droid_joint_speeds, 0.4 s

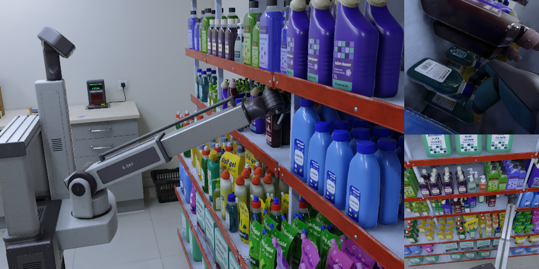R joints 21 113 305 58 -65 -132, 917 -170 469, 94 -11 -34, 12 99 0, 44, tips 15 18 122, 21 77 123, 4 77 123, -12 78 120, -28 80 107. Torso joints 513. Base. Camera 167 -1565 832, 21 94 -27, 97 -23 -4

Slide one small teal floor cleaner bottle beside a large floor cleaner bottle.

[-0.01, 0.00, 0.010, -0.02, 0.01, 0.02, 0.53, 0.000, 0.005, 0.000, 0.000, -0.005, -0.001, 0.000, -0.005, 0.000, 0.000, -0.004, 0.000, -0.001, -0.003, 0.000, 0.000, 0.000, 0.000, 0.000]
